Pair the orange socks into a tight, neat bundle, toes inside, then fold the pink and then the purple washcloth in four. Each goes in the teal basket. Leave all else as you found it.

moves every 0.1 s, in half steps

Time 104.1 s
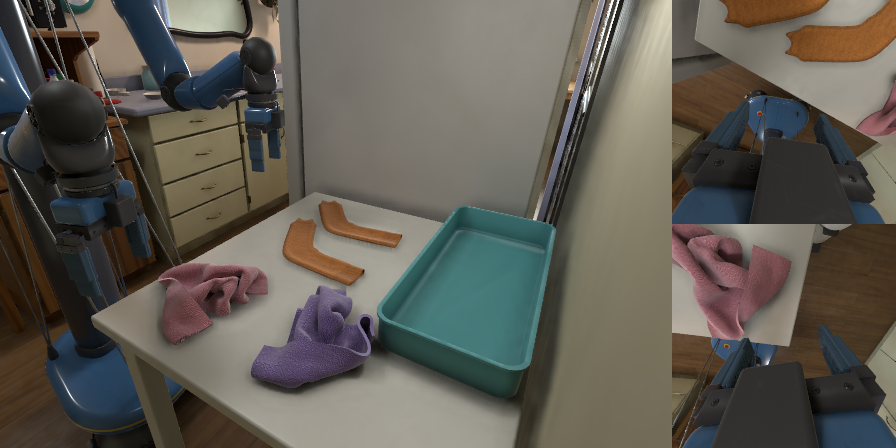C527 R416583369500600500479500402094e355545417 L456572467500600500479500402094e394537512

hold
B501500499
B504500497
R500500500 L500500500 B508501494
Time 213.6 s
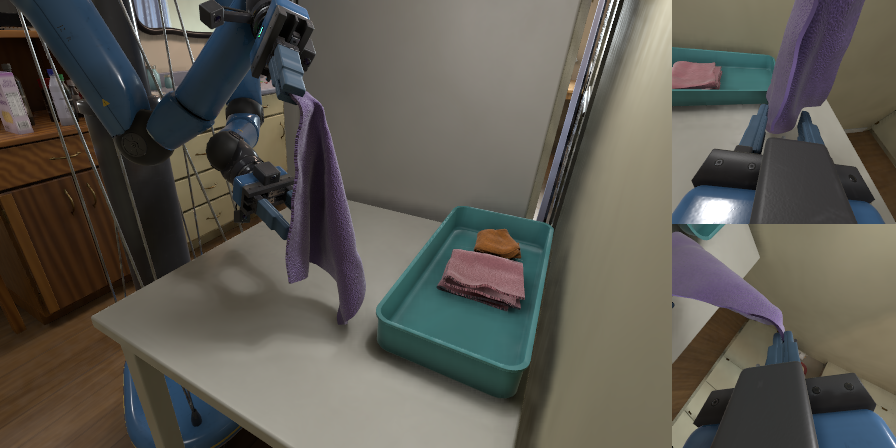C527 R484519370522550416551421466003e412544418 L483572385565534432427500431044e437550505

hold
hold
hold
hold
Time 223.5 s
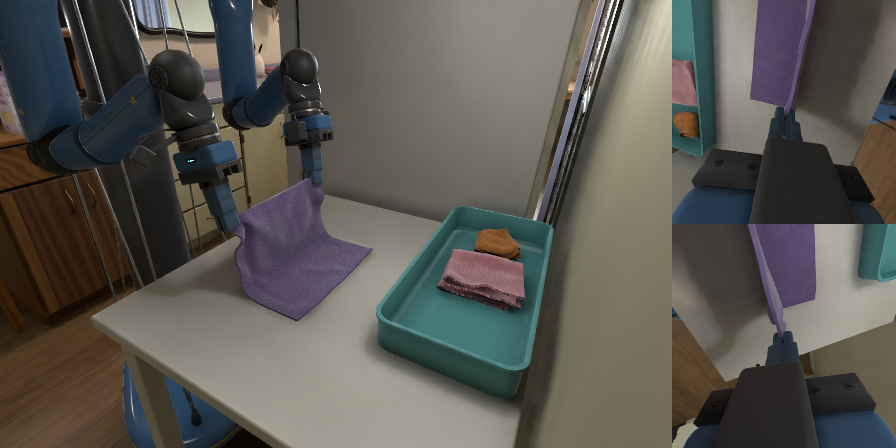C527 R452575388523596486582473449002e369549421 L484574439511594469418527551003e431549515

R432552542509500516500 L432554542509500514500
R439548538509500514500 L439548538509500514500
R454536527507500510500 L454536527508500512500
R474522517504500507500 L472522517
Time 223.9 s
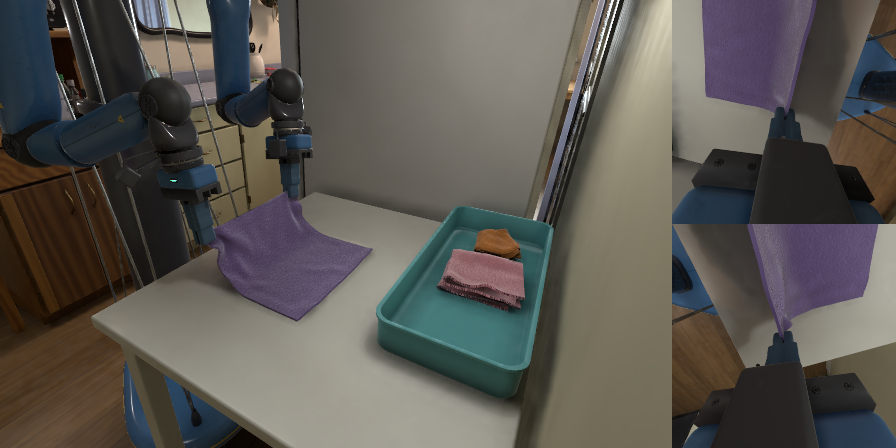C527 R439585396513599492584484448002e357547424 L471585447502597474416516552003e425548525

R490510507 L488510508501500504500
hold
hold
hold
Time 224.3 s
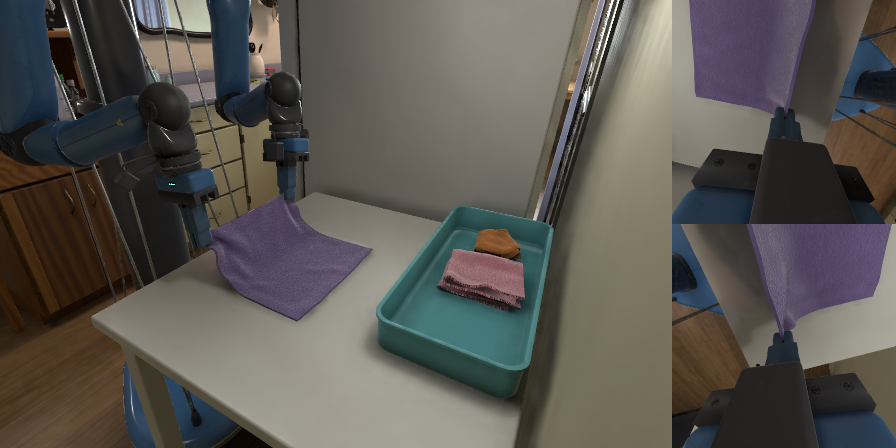C527 R438586397512599492584486448002e356546424 L469586448501597475416514552003e424547527

R498498501
hold
hold
hold
R511496495 L511496495
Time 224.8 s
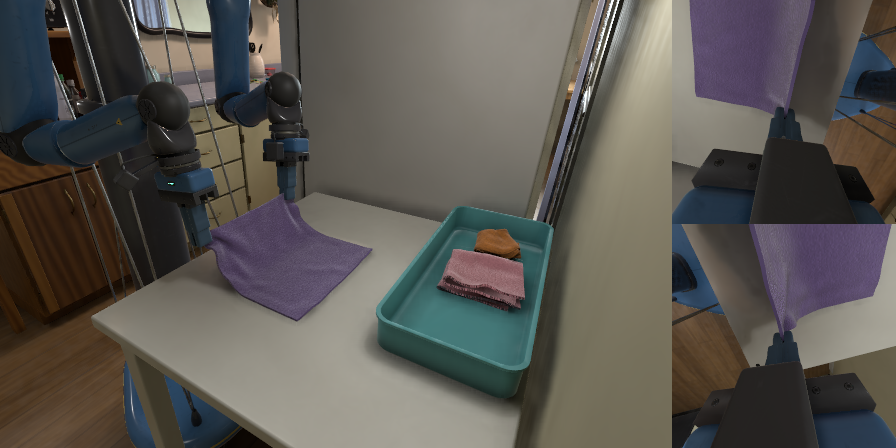C527 R437586397512599492584486448002e356546425 L469586448501597475416514552003e424547527

R525490486 L523490487
R546484473501502502500 L544484474503502501500
R564482463503502503500 L564484463503502503500
R574494456504502505500 L576494455504500505500
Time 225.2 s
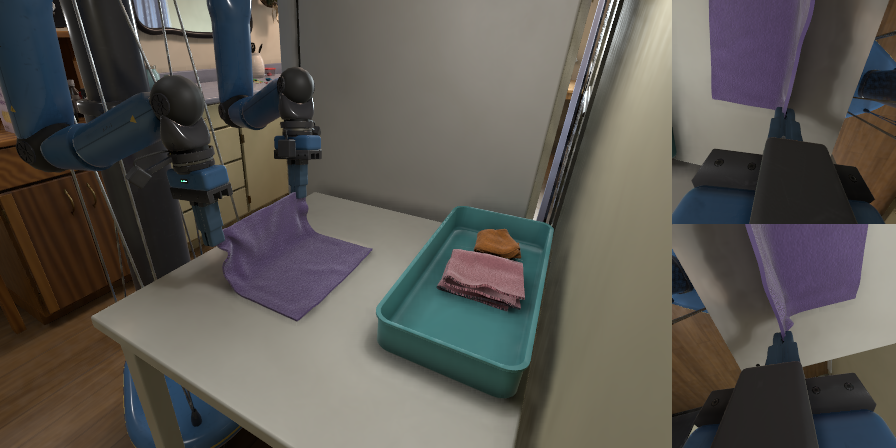C527 R446583392511599493584487447002e368549421 L478583443500597476416513553003e430549516

R580510454504500507500 L578510455504500507500
R578524455505500511500 L576524455507500510500
R571534459508500512500 L571534459508500512500
R563544461509500514500 L564544463509500514500
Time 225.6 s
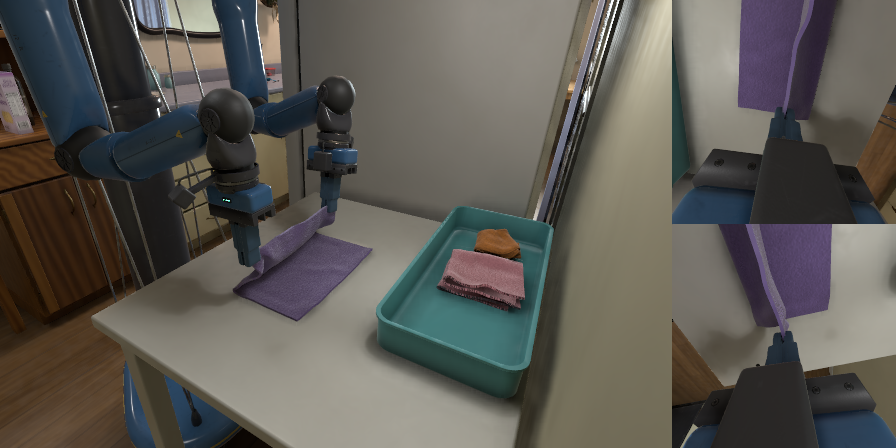C527 R463588382503600498584496447002e390549413 L495588433492598480416504554003e445549500

R556550466509500516500 L557550468509500516500
R550550472509500516500 L550550472511500515500
R541546477509500514500 L541546477511500513500
R532540482508500512500 L532538482508500512500
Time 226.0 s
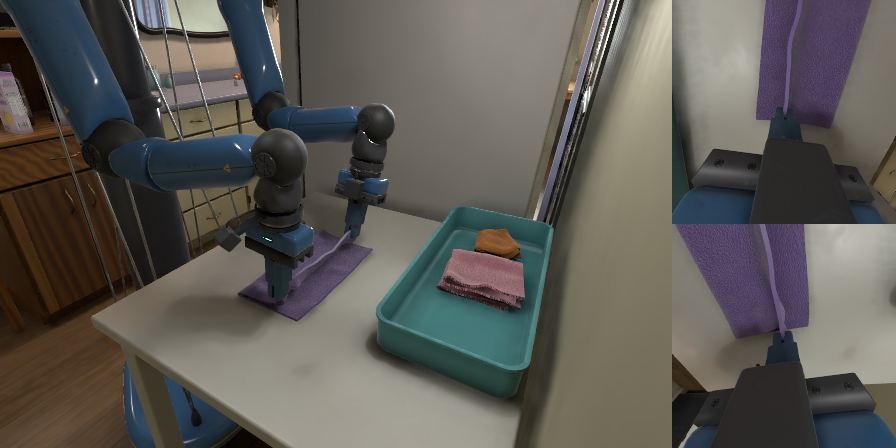C527 R474599375491599505584510447002e407545405 L506599426480597488416490554003e459544488

R525534486507500510500 L525530486505500511500
R516522491504500507500 L516520491504500507500
R509512495 L509510495503500503500
R503506497501500502500 L504504499
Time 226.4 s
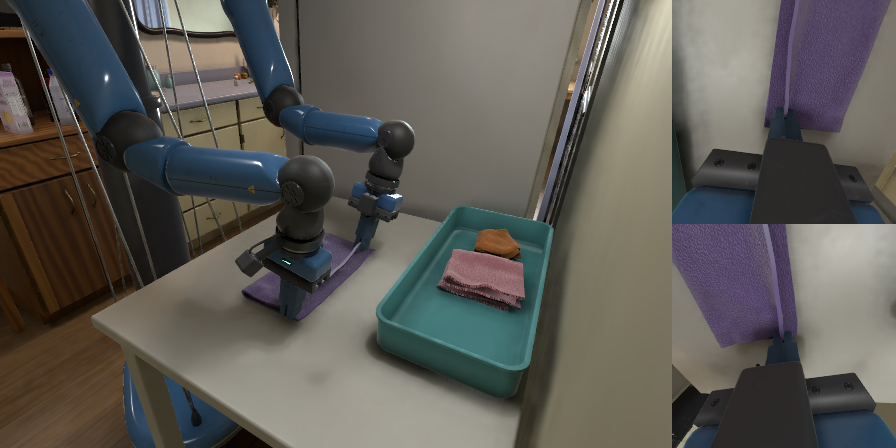C527 R478605373485599509583517447003e415541401 L510604424474596492417483553003e466541482

hold
R500500500
hold
R500502500500500500517 L500502500500500500517
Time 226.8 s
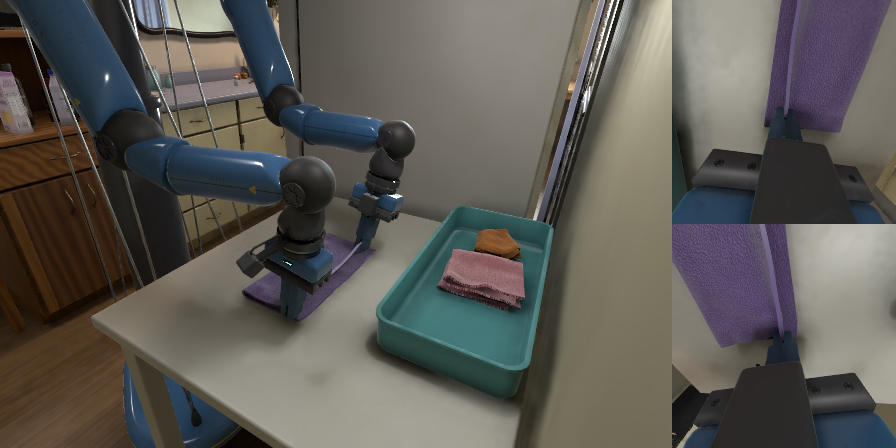C527 R479605373485598509583518447003e415541401 L510604424475596492417483553003e466541482

hold
hold
hold
hold
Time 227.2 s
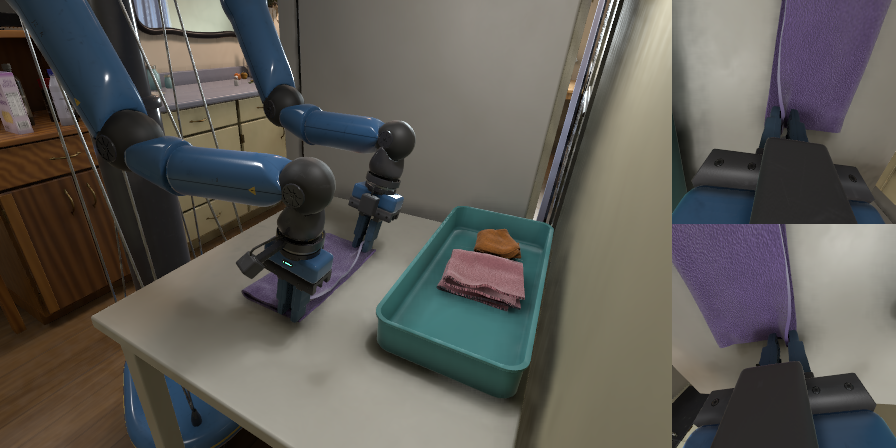C527 R479605373485598509583518448020e415541401 L510604424475596492417483553019e466541482

hold
hold
R504498499 L503500497
R509498495 L508500493
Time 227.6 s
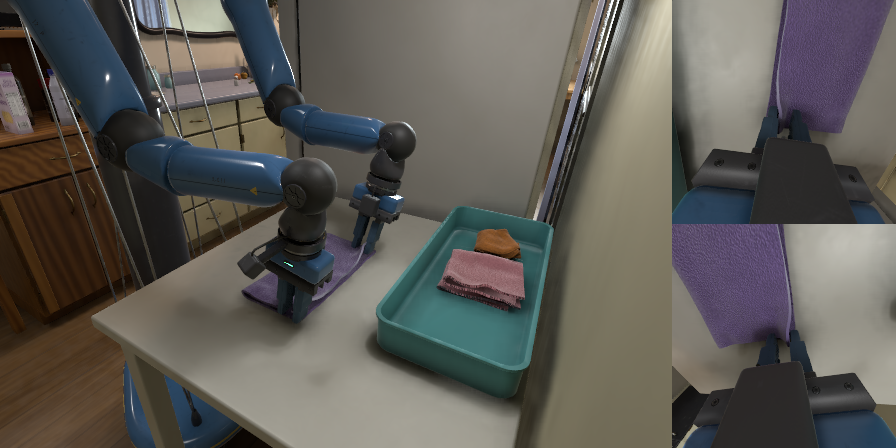C527 R479605372485598509583518447020e415541401 L511604424475596492417483553020e466540482

R517496488 L519496488
R524490484 L526492483
R526476488499504498500 L521480487500498500500
R519464494499510496500 L511466495499494498500
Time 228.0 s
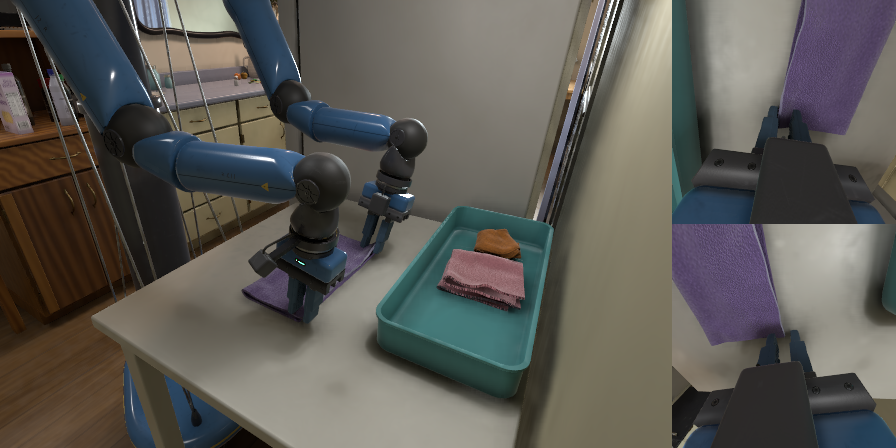C527 R484601370486599509582517446020e420538398 L515601421475596491417483552020e470538479

R502454506497522490500 L493456517496486493500
R486454517496536487510 L475454541493478490500
R477468522498552488500 L463462562493464490500
R475482520501562489519 L458472572498452492500
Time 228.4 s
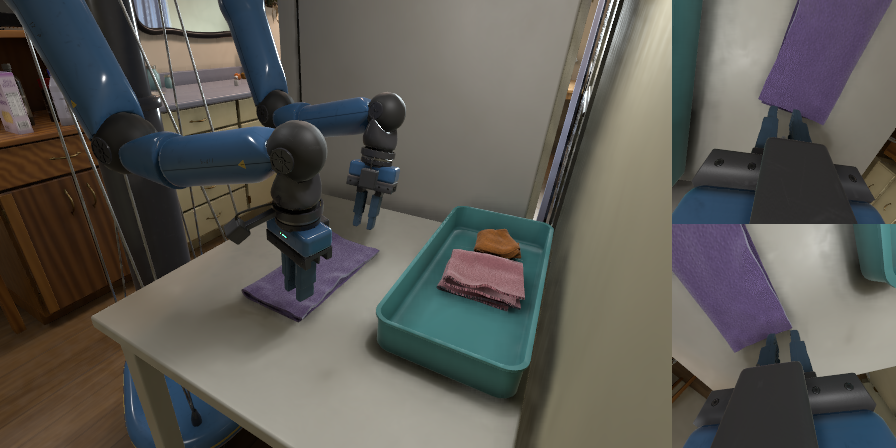C527 R482593373498599510562509422020e413542401 L510592430485597483406491534020e460544489

R476494518505568494500 L454486575503442497500
R478500517506572498517 L457496576506432500500
R478502517507572502500 L456500574507428502500
R478500517508572504500 L456500574508428500500
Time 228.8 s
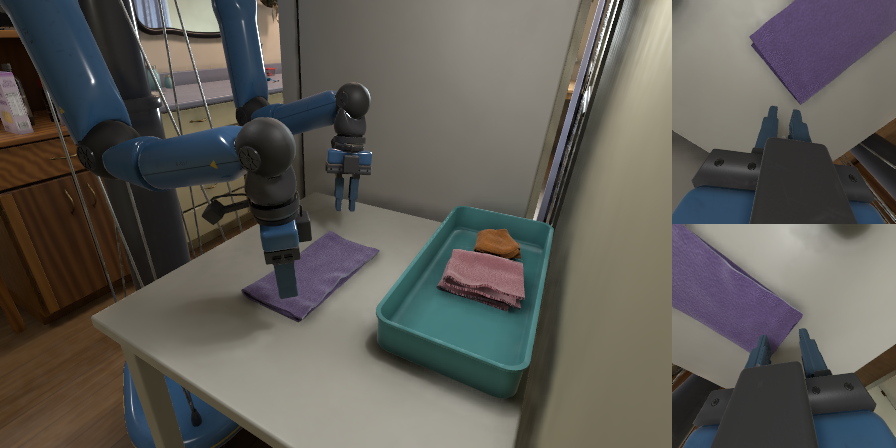C527 R477593377505599513513512402042e404546405 L501591447495598482402492483020e443549504

R478500517508570506500 L457496576506428498500
R476504518509568508500 L455494577505428496500
R477512520506564506500 L456494574505432494500
R475522520506558505500 L458492572504438492500
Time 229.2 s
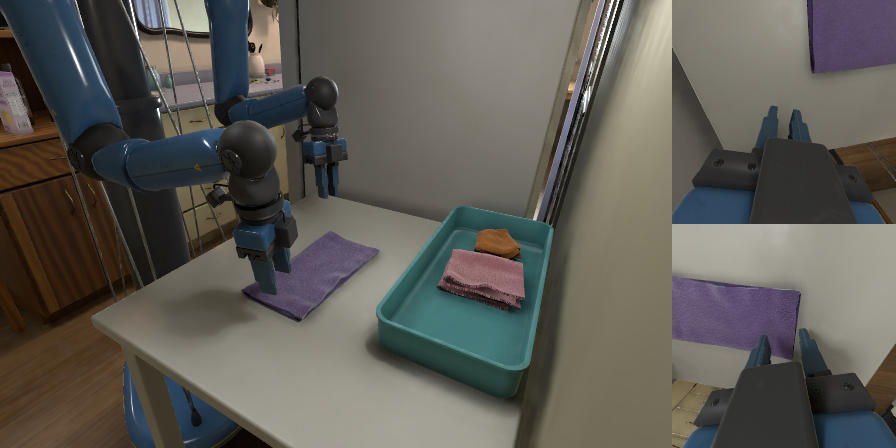C527 R472595381508599515464517408042e398547408 L491590463508599485424496435020e426549517

R480522517503544503500 L458490574504446492500
R485518511501528502500 L458490572503456495500
R494512506500514500500 L469492554501470497500
L481496533502484499500
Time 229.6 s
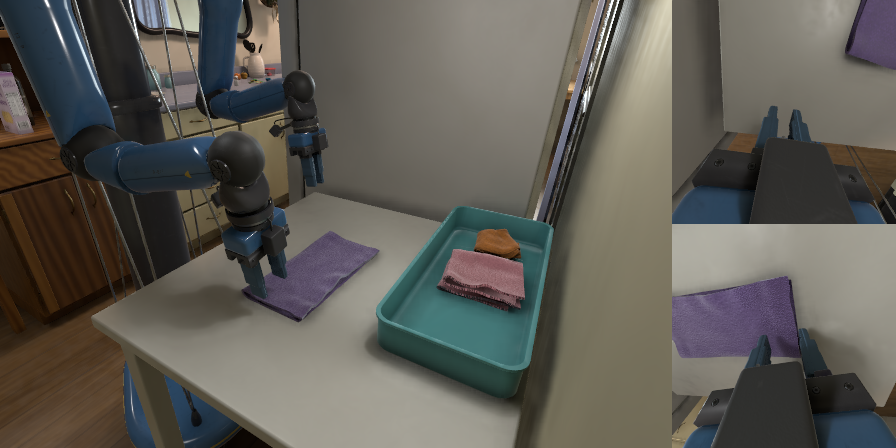C527 R469598383510598514447517417042e393549411 L483588477515598490446500416020e411544527

R500500500 L492498515502494499500
hold
L500500500
hold
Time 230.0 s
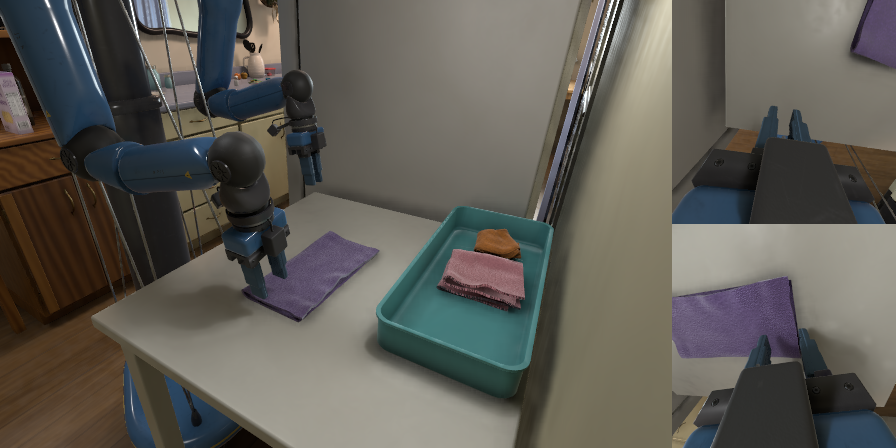C527 R469598383509598515447517417042e392549411 L483588478515598491447500415020e409544528

R500500500
R502506499
R503514497500502500500 L500500500
R503526497500504500500
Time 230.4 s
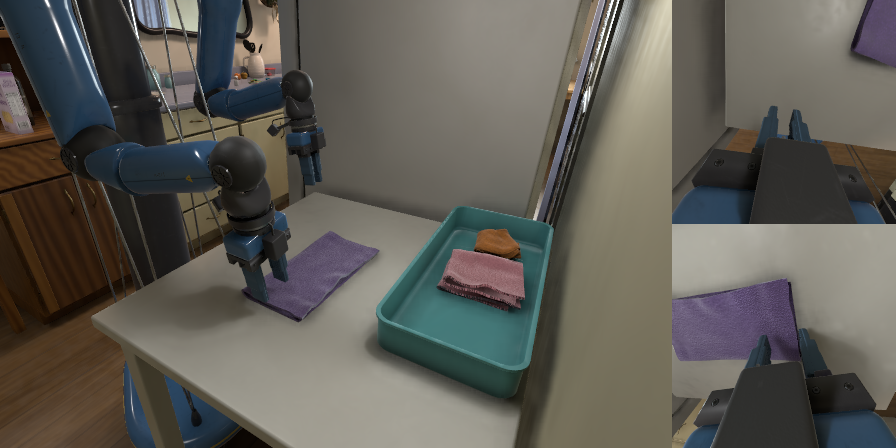C527 R469601383510598515446517417042e393549411 L483588478515598491447500415020e409544528

R503536497500504500500
R503532497500504500500
R501524497
R500514500
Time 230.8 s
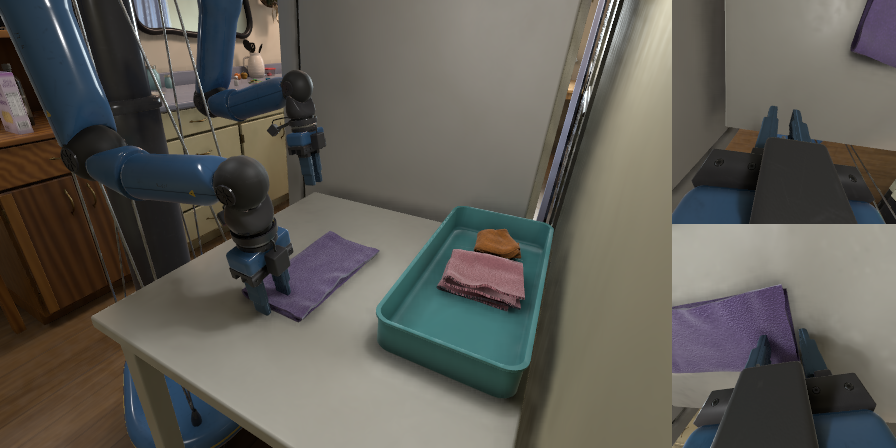C527 R470606382510598514444517419042e393549410 L483588478515598491447500415020e409544528

R500510500500500500493
R503510501
R504510505502500499482
R507510510
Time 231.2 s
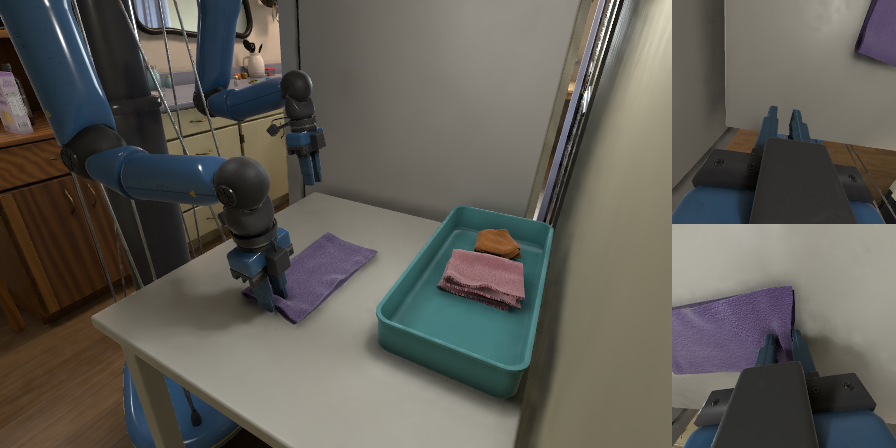C527 R470607382510599514444517419024e393548410 L482588478515598491447500415020e409543528

R508508512500500500490
R509510516500500500490
R506510513500500500493
R505510509
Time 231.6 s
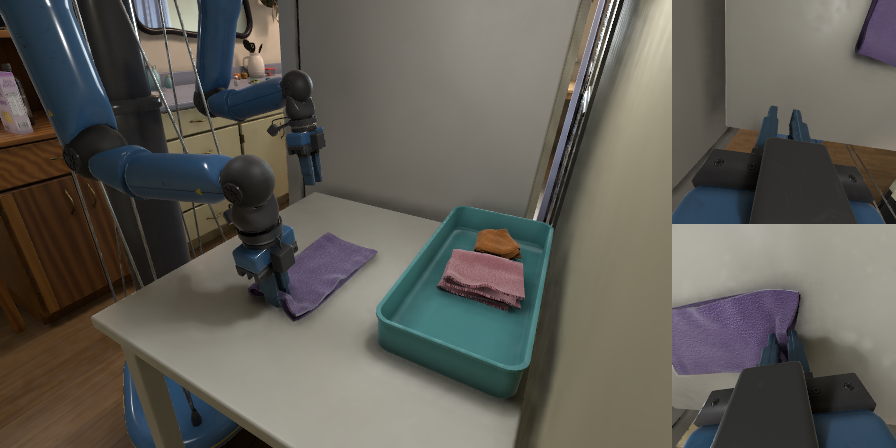C527 R472607385510598514444517419015e394548411 L483588478515598491447500415020e409544528

R502510506500500500492
R499510503501500502494
R501508502501500502494
R502500506499500503495
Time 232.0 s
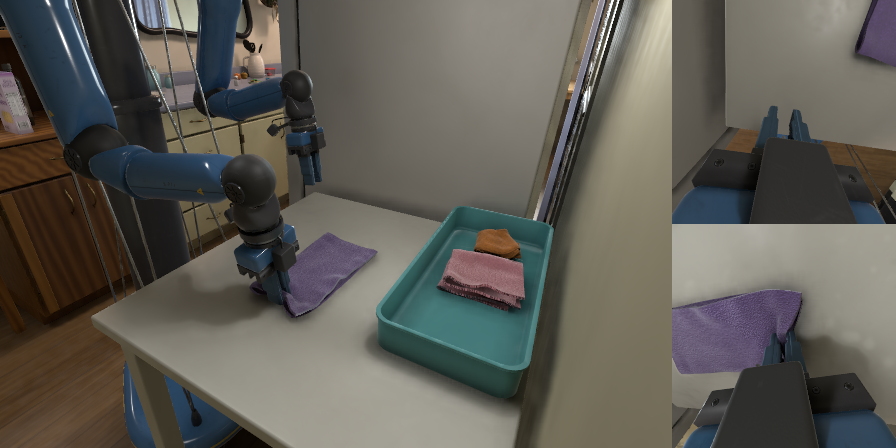C527 R472606385510598514444518419009e394548410 L483588478515598491447500415020e409544528

R505484511
R510458520497500503500
R517436528495500504500
R527426540491500505500
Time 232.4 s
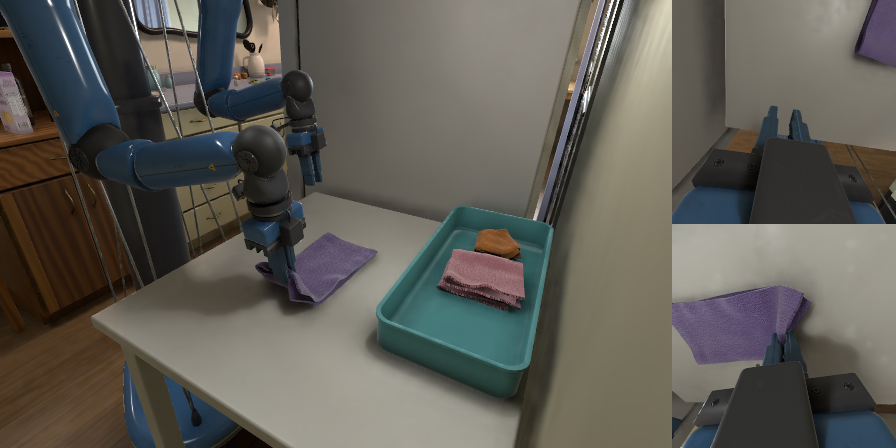C527 R475596390508599511444513418008e396548411 L483588478515598491447500415020e409544528

R533430551490500507500
R542446562486500509500
R549464570483500507500
R551482576483500507500
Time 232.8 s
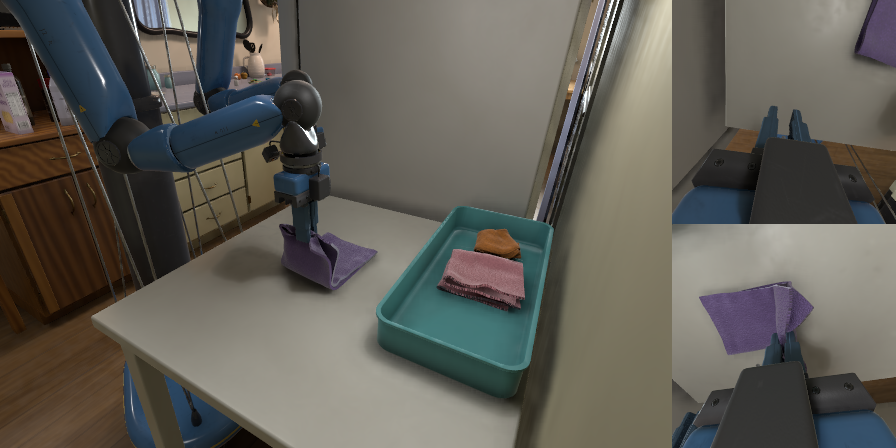C527 R485586404502600499443500418008e405546413 L483588478515598491447500415020e409544528

R551496576484500509500
R546512567485500513500
R539524557490500514500
R528532544493500511500
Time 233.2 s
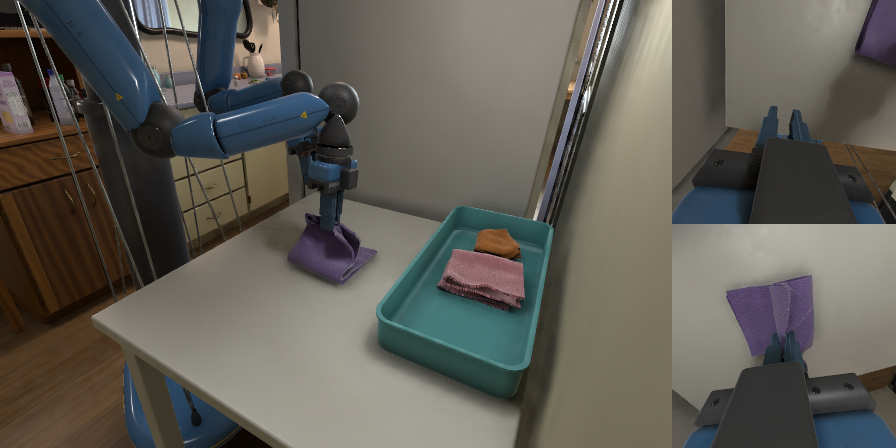C527 R495589418493599489444487418008e418541419 L483588478515598491447500415020e409544528

R520536531494500506500
R516540524495500504500
R515542522496500501500
R515538521496500501500
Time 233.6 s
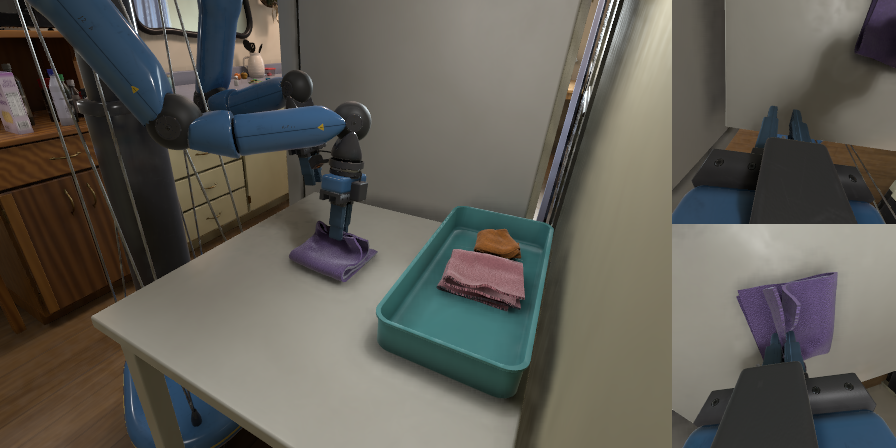C527 R498598424490598485444482419008e425538422 L483588478515598491447500415020e409544528

R512534517496498501500
R511524513496500501500
R505516509
hold
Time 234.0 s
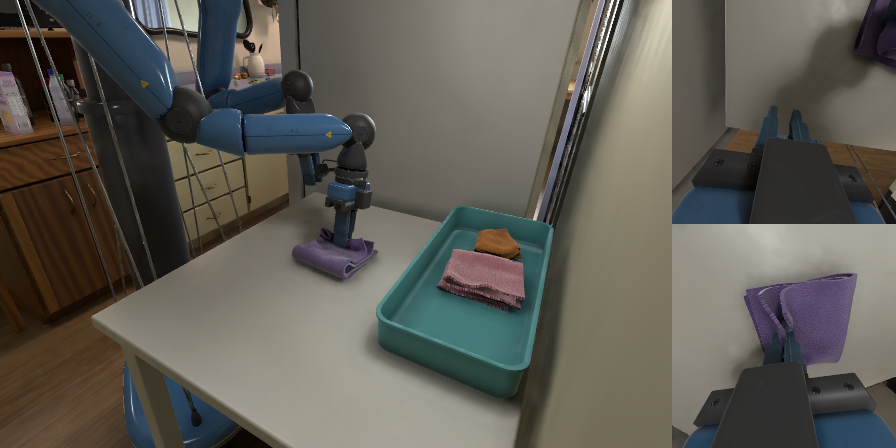C527 R500603426488598483444479420008e428535424 L483588478515598491447500415020e409544528

R500502500
R500502500
hold
R500502500500500500516
hold
